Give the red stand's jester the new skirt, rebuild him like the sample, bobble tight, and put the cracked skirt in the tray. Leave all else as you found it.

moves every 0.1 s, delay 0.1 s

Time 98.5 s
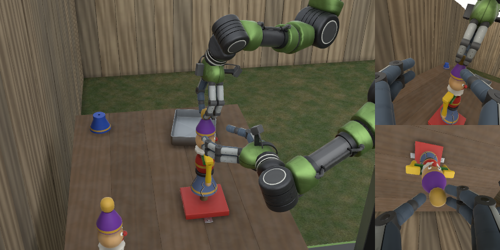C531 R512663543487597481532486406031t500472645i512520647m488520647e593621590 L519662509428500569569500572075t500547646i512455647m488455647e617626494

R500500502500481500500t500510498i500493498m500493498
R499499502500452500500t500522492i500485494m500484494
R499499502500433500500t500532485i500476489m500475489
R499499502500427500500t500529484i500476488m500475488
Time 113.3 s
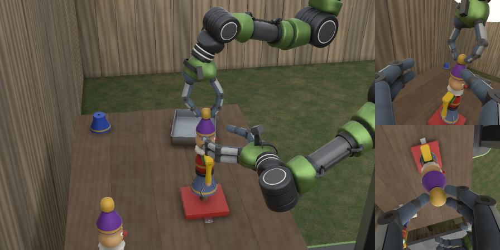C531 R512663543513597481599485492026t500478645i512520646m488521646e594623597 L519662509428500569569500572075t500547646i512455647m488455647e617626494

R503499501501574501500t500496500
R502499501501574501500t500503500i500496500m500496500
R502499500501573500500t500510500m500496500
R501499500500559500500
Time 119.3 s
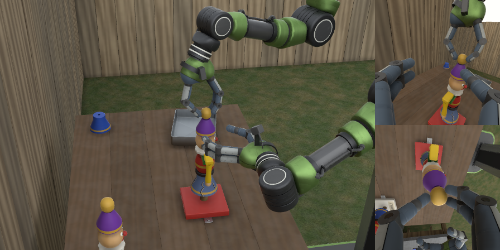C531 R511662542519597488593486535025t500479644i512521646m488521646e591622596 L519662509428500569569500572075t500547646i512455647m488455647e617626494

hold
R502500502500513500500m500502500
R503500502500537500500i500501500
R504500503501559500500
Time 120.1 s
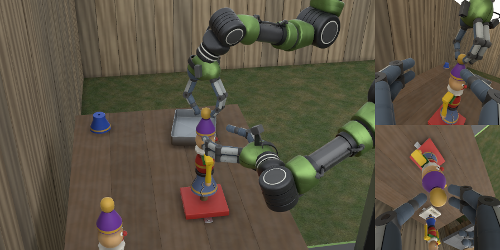C531 R512662543504598478586486451035t500474645i512525646m488525646e595623595 L519662509428500569569500572075t500547646i512455647m488455647e617626494

R502499500501567501500t500503500i500498500m500498500
R502499501501551501500t500514495i500489497m500489497
Rt500504500i500495500m500495500
R501500501500496500500i500496501m500496501
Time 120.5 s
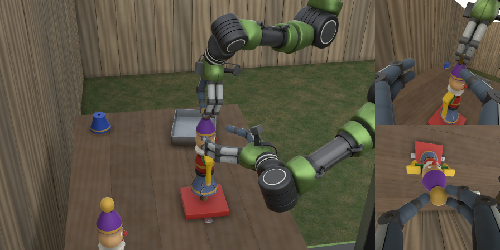C531 R512662543487598482531487406021t500481644i512519646m488519645e592621590 L519662509428500569569500572075t500547646i512455647m488455647e617626494

R499499501500464499500t500505499i500496499m500496499
R499500501500441499500t500519491i500486494m500486494
R498499502500430500500t500530483i500477489m500478489
R498499501499426501500t500527486i500480491m500480491
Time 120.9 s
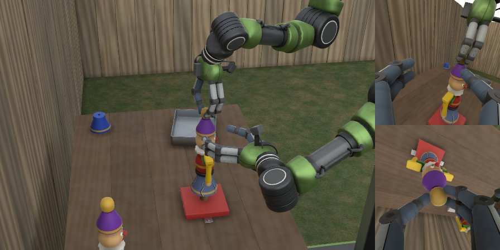C531 R512663543497598479566486426019t500482644i512518646m488518646e593622592 L519662509428500569569500572075t500547646i512455647m488455647e617626494

R499498500499425501500t500528485i500477490m500477490
R499498500499428501500t500528485i500476489m500476489
R499498500499434501500i500475489
R500498500499449501500t500515494i500487496m500487496
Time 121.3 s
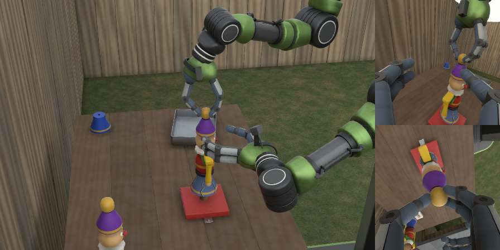C531 R511663542515598484599485502017t500483643i512517646m488517646e594623596 L519662509428500569569500572075t500547646i512455647m488455647e617626494

Rt500499500i500500501m500500501
R501498502499503501500t500498500i500501500m500501500
R502498503499535500500t500497500i500502500m500502500
R502499504499559500500t500497500i500503499m500503499
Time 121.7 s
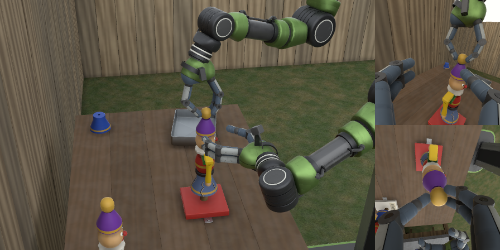C531 R511662542518598488595486528022t500481644i512519646m488519647e592622596 L519662509428500569569500572075t500547646i512455647m488455647e617626494

R503499503500570500500i500504500m500503500
R503499502500574501500m500502500
R503499501500574501500t500499500i500503500m500502500
R502499500500572501500t500501502i500496501m500496501
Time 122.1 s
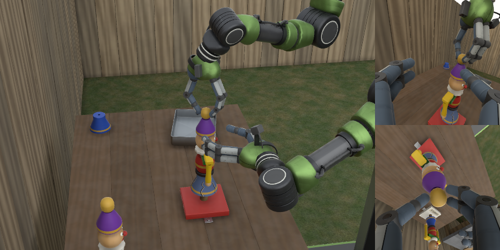C531 R512662543503597478586486451027t500478644i512522646m488522646e595623595 L519662509428500569569500572075t500547646i512455647m488455647e617626494

R502499500501567500500
R501499500501551500500t500502501i500496500m500496500
Rt500504501i500495500m500495500
R500499501500496500500t500506498i500495498m500494498
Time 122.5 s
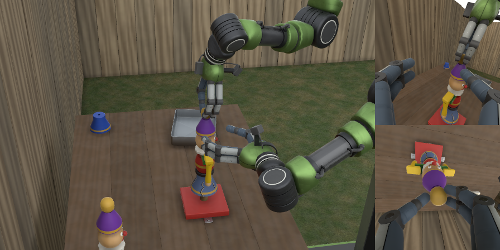C531 R512662543488598482531486406023t500479645i512519647m488519647e592621590 L519662509428500569569500572075t500547646i512455647m488455647e617626494

R499499502500464500500t500517493i500486495m500486495
R499499502500441500500t500526486i500478490m500479490
R498499502500430500500t500523489i500481492m500482492
R498498501499426501500t500521490
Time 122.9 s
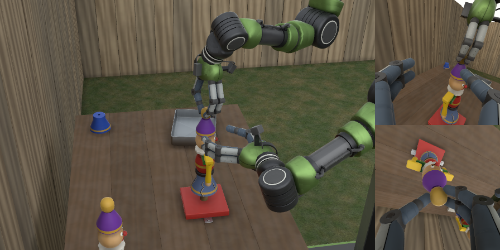C531 R512663543496598479566486426018t500483644i512517646m488517646e593622592 L519662509428500569569500572075t500547646i512455647m488455647e617626494

R499498500499425501500i500481493m500481493
R499498500499428501500i500480492
R499498500499433501500
R499498501499449501500t500511496i500490497m500491497
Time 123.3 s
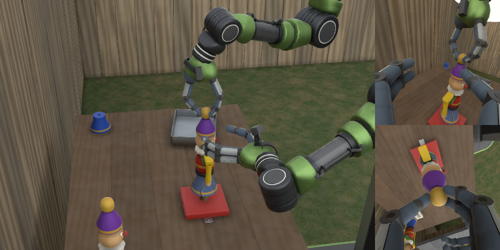C531 R511663542515598484599485502018t500482644i512517646m488517646e594623596 L519662509428500569569500572075t500547646i512455647m488455647e617626494

Rt500501500i500501500m500500499
R500498502499503501500t500499500i500502500m500502500
R501499503499535500500t500497500i500503500m500502500
R503499504499559500500t500496500i500503500m500503500
